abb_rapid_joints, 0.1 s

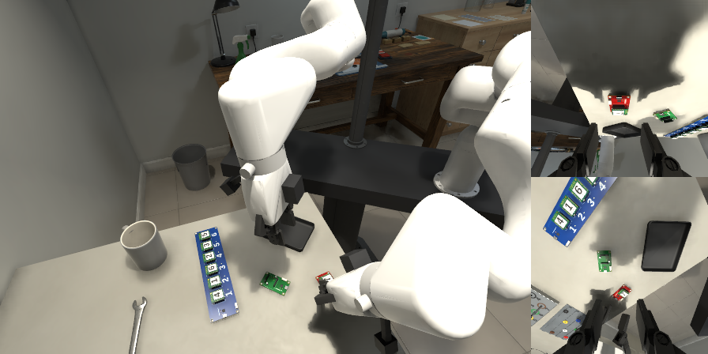R joints -93 -59 84 100 68 92 82, 552 -88 163, 1 17 -99, -99 12 1, 43. L joints 8 45 15 73 21 81 57, 580 38 71, -42 -39 -82, 68 -73 0, 54. Camera 880 31 586, -70 -30 -65, -35 94 -7
T_ROB_R: MoveAbsJ [-93.4,-58.6,83.6,99.6,67.7,92.1,82.4], vmax, fine, tool0;
T_ROB_R: g_MoveTo 43.0;
T_ROB_L: MoveAbsJ [8.3,44.7,14.7,72.7,20.8,81.0,57.0], vmax, fine, tool0;
T_ROB_L: g_MoveTo 54.0;

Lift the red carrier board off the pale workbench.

T_ROB_R: MoveAbsJ [-93.4,-58.6,83.6,99.7,67.7,92.0,82.4], vmax, fine, tool0;
T_ROB_L: MoveAbsJ [8.4,44.7,14.7,73.1,20.8,80.6,56.9], vmax, fine, tool0;
